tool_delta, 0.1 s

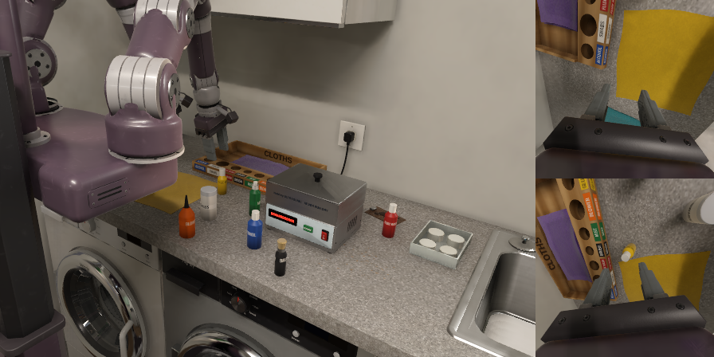R -124 442 1202, 14 97 20, -50 24 -83, 49. L -276 440 1292, 13 97 21, -51 25 -83, 50. Base. Camera 579, 2 40 92, 100 -5 0

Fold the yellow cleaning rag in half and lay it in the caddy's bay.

R485517501491498498500 L485519501492499498500 B500500500
